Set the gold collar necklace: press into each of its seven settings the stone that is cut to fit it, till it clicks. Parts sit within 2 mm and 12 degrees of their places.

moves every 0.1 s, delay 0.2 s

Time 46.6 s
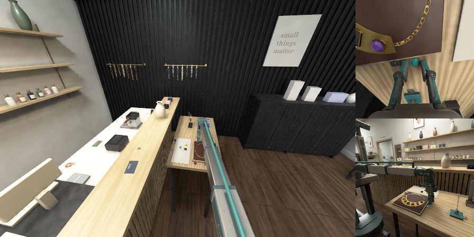C529 R557691488503600509404500529028e555634458

hold
hold
hold
hold
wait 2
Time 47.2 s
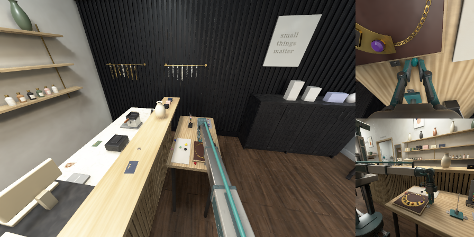C529 R557691488503600509404500529016e555634458

hold
R500489500
R500479500500499500500
R500470500500495500500
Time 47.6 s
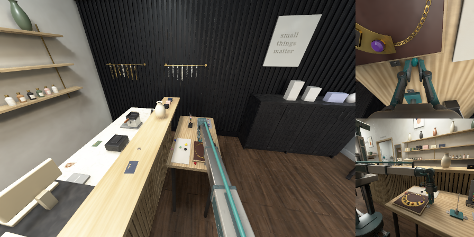C529 R557691488503600509404500529015e555634458

R501469497499488500500
R504478483499481500500
R507487467499476500500
R510494451499473500500
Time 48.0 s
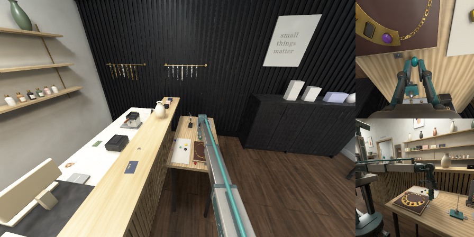C529 R557682487502600508402500521015e555627458

R511497444500472500500
R512498441499472500500
R512499441500472501500
R512499441499472500500
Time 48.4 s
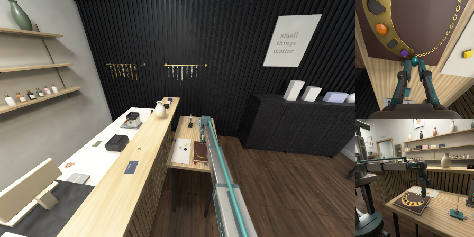C529 R560679471499600508401500489015e559623444

R512500441500472500500
R512500441500472500500
R512502443500472501500
R510503451500476500500
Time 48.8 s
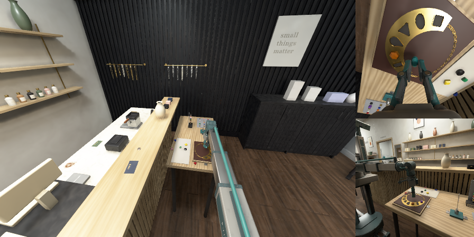C529 R565679451497600507410500457015e564623424

R508504463500481500500
R504503478500488500500
hold
R500501498
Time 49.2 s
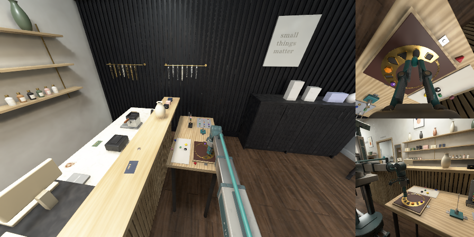C529 R568680435494600507425500434015e568624407

hold
hold
R500506500
R499511500500501500500
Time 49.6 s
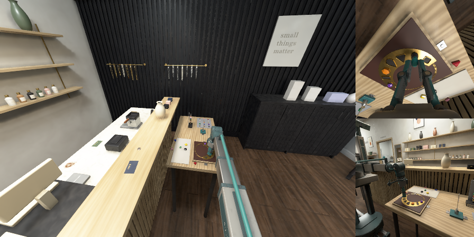C529 R568680434494600506427500432015e569624405

R499513500
R499512501
R500509500
R500507500
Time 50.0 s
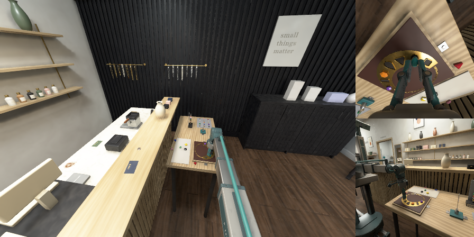C529 R568684434494600506426500432015e568627405

R500504500
hold
R500502500
hold
hold
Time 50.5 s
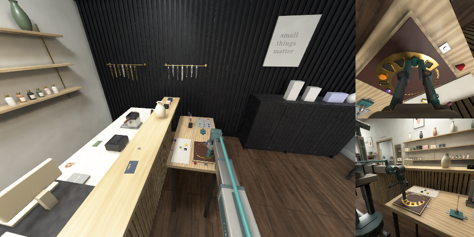C529 R568686434494600506426500433015e568629405

R500502500500500500510
hold
hold
hold
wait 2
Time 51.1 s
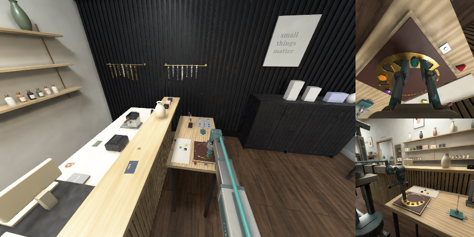C529 R568686434494600506426500433025e568629405

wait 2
R500493500
R500487500500500500474
R501487499498500499500
R501493499497500497500
R502499499495500495500
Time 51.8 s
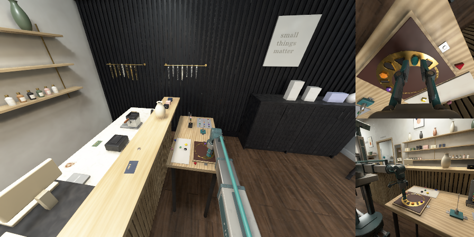C529 R568684434494600506426500433025e568628405

R502501499495500495500
R501503499
R501505499498500498500
R500506499
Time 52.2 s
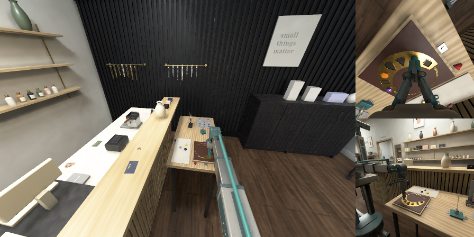C529 R569683433499600501426500432000e567626407

R500506500
R500504500
hold
hold
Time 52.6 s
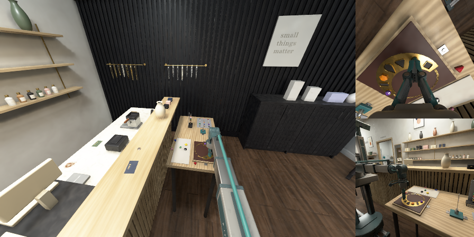C529 R569684433500600500426500432000e566628408

R500506500
R500510500
R500513500
R500515500
R500515500
hold
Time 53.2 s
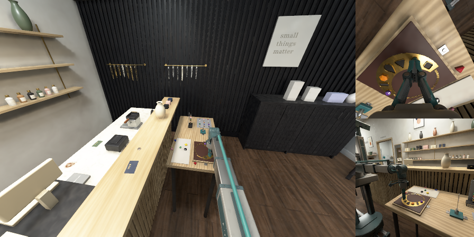C529 R569685434500600501426501432000e566628409

hold
R500499500
R498485501499500501523
R484481508499497501500
R468482515500493500500
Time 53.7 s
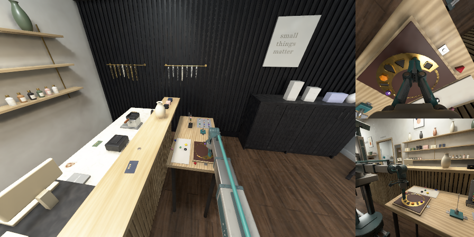C528 R569685434500600501426501432000e566628409

R453492523500489500500
R446497527500486500500
R444498528500484500500
R443498528500484500500
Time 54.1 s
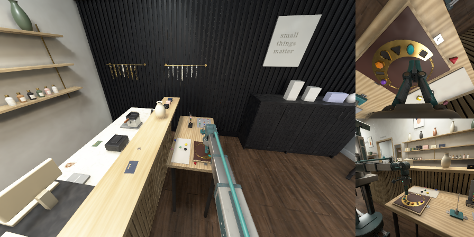C529 R560679437500600500431500428000e559623412

R443500528500484500500
R443502528500484500500
R444503528500483501500
R444504528500483501500
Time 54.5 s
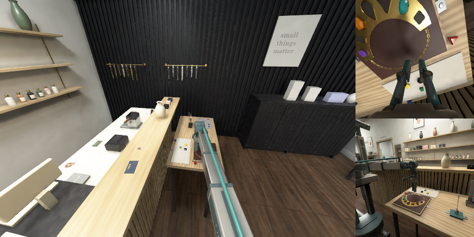C529 R541679447500600500445500416025e541623422

R444506528500484501500
R445508527500484500500
R454511522501486500500
R465511517501489500500
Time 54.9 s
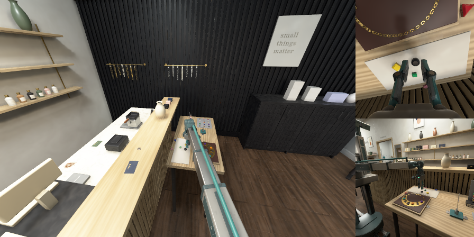C529 R521680456500600500463500407029e524624432

R480508509
R491503504500497500500
R498501501
hold
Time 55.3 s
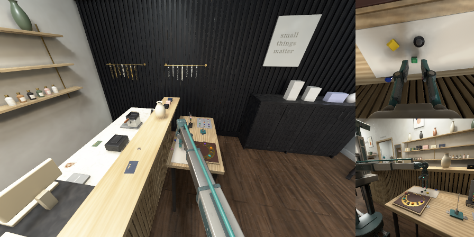C529 R508684463500600500477500403029e512627438

hold
R501507500500502501500
R501514500500504501500
R501518501
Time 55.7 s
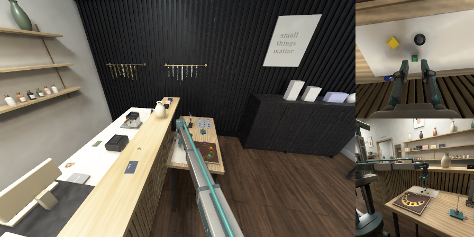C529 R507684463500600500477500403029e512627438

R500517501
hold
R500505500
hold
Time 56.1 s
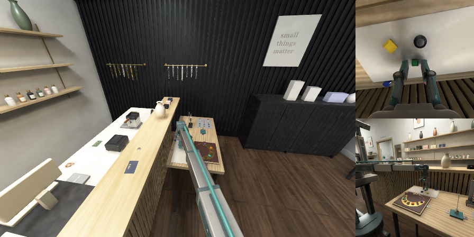C529 R507689463500600500474500403029e512632439

hold
R500500500500500500471
hold
hold
hold
